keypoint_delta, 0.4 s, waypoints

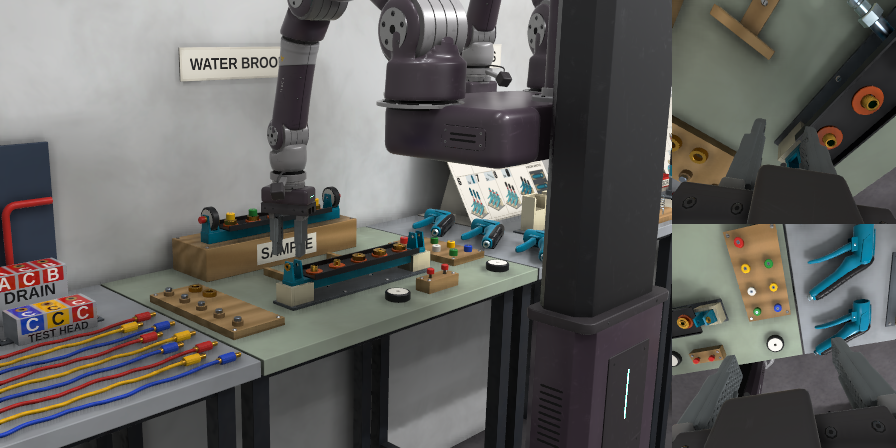R 309 223 1815, 0 100 0, 73 0 68, 94. L -90 407 1528, 0 100 1, 94 1 -35, 38. Base. Camera 1298, 0 23 97, 100 0 0

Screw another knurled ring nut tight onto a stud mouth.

R500500500500500500500500500 L407508463499501539499501459 B500500500
